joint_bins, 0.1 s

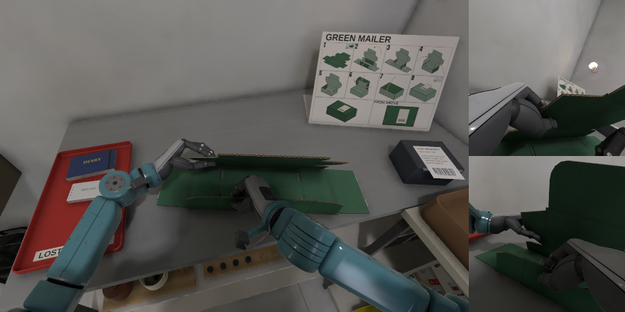R joints 25 26 -56 126 -7 -66 77, 428 -2 881, 24 49 -84, 96 -2 26, 0, tips 16 41 124, 22 53 125, 2 52 125. L joints 20 16 -14 90 97 -43 -11, 524 60 923, 1 -96 -27, -94 8 -32, 0, tips 16 -38 124, 21 -49 125, 9 -53 126. Torso joints 296. Base. Head 0 48. Camera 149 0 1350, 67 0 -74, 0 -100 0

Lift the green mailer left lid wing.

128 128 128 128 128 128 128 0 128 128 128 128 128 128 128 127 127 127 128 128 128 127 129 126 0 128 128 128 128 128 128 128 128 128 128 128 128 128 128 128
